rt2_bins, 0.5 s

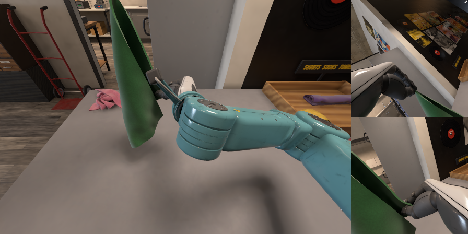R 513 37 1076, 57 69 -45, 79 -61 7, 0, tips 16 37 125, 21 49 125, 5 46 125. L 511 118 1286, 56 -42 -71, -57 42 -70, 0, tips 13 -45 123, 22 -48 125, 4 -44 124. Base. Head 0 43. Camera 186 0 1283, 73 0 -68, 0 -100 0

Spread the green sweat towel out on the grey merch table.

0 123 92 148 107 149 158 255 128 128 128 128 128 128 128 128 128 120 131 117 132 134 85 255 128 128 128 128 128 128 128 128 128 128 128 128 128 128
